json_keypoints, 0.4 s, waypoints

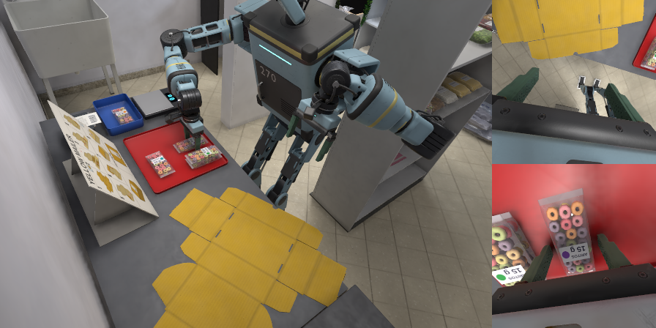R 445 -95 881, 1 0 -100, -7 -100 0, 75. L 337 356 1156, 21 -1 -98, -1 -100 1, 110. Base. Camera 916 718 1734, -48 -50 -72, -77 63 9
{"right": {"points": [444.1, -95.5, 1001.1, 448.2, -47.8, 881.2, 441.7, -142.7, 880.9]}, "left": {"points": [312.2, 357.2, 1273.7, 336.4, 290.9, 1156.9, 337.4, 420.9, 1155.7]}, "base": [0.0, 0.0, 0.000]}

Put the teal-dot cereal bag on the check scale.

{"right": {"points": [452.0, -95.1, 1055.3, 459.4, -47.3, 935.6, 445.9, -141.4, 935.0]}, "left": {"points": [312.4, 357.0, 1273.9, 336.6, 290.7, 1157.0, 337.6, 420.7, 1155.8]}, "base": [0.0, -0.1, 0.000]}
